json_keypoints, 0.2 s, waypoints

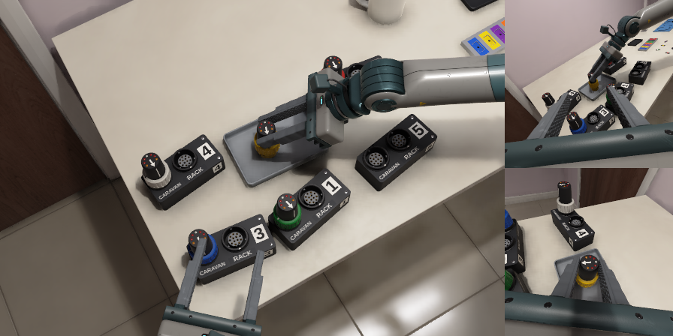R 588 -505 85, 73 22 -65, 29 -96 0, 36. L 534 -222 230, 19 -91 -37, -98 -16 -12, 76. Camera 361 -11 1095, 20 -37 -91, -93 -36 -6
{"right": {"points": [500.6, -531.1, 163.4, 579.3, -477.7, 85.1, 595.9, -531.4, 85.2]}, "left": {"points": [510.4, -112.8, 274.2, 486.7, -229.6, 224.2, 580.4, -214.2, 235.2]}}

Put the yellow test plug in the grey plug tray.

{"right": {"points": [500.8, -531.8, 162.0, 576.3, -467.9, 83.7, 599.1, -542.3, 83.8]}, "left": {"points": [510.6, -113.1, 274.1, 486.9, -229.9, 224.1, 580.6, -214.4, 235.1]}}
